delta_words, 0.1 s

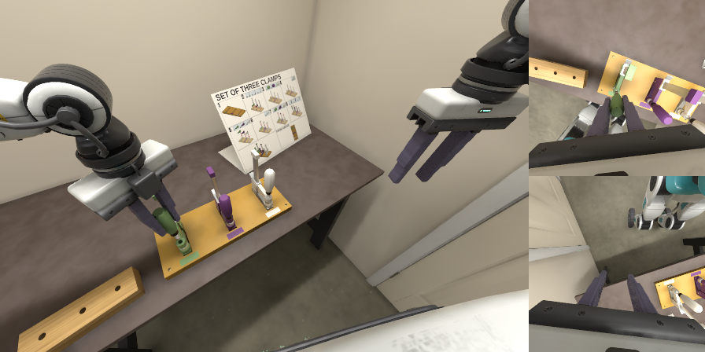R 301 269 264, 0 100 0, -100 0 -8, 50. L -207 345 197, 0 100 0, 48 0 88, 27. Base. Camera 1337, 0 72 70, 100 0 0

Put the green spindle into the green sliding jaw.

R right 0 L down 3 tipaway 0 close 27 B500500500
